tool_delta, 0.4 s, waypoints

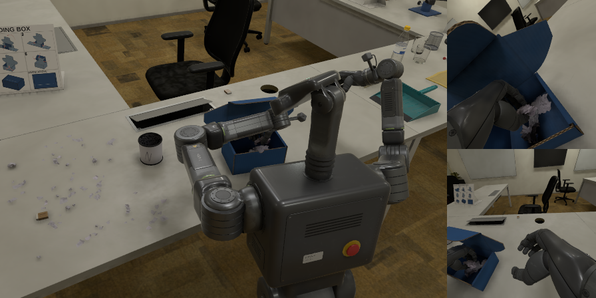R 434 702 1259, -62 76 -19, -29 0 96, 37, tips 15 21 124, 21 73 125, 4 72 125, -12 73 122, -28 75 109. L 193 867 1182, -4 99 12, 29 12 -95, 12, tips 15 -33 124, 21 -59 126, 4 -59 125, -13 -54 121, -28 -55 109. Base. Camera 963, 3 61 79, 100 -6 0

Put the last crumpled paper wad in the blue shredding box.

R500500500500500500499t500500500i500500500m500500500r500500500l500500500 L499498546486500500497t499498499i500502499m500501500r500500500l500500500 B500500500
